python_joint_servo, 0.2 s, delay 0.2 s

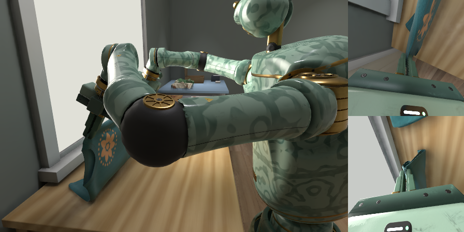R joints 120 47 -93 107 104 -96 2, 620 -218 218, 49 -2 -87, -87 1 -49, 5. L joints 104 38 -72 105 103 -113 9, 623 170 221, 49 -1 -87, -87 0 -49, 5. Torso joints 177. Base. Camera 320 683 419, 15 -95 -27, -99 -15 -1
right.servo_j([2.091, 0.818, -1.625, 1.870, 1.808, -1.675, 0.029])
right.gripper.move(0.005)
left.servo_j([1.818, 0.671, -1.263, 1.828, 1.803, -1.976, 0.158])
left.gripper.move(0.005)
torso.move(0.177)
base.move(0.000, 0.000, 0.000)

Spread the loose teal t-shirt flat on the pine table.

right.servo_j([2.034, 0.900, -1.676, 2.081, 1.709, -1.648, 0.166])
right.gripper.move(0.006)
left.servo_j([1.740, 0.753, -1.318, 2.041, 1.744, -1.954, 0.289])
left.gripper.move(0.006)
